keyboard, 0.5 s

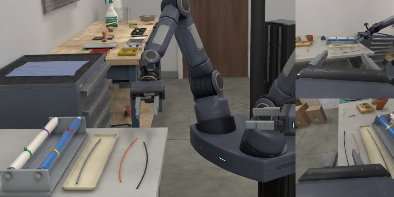R -26 480 1497, -8 57 -82, -99 3 11, 46. L 265 429 1258, -94 7 35, 35 2 94, 110. Camera 1458, -1 28 96, 100 5 0

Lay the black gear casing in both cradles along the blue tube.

R> a5 f49 s83 i14 q4 x12 L> s1
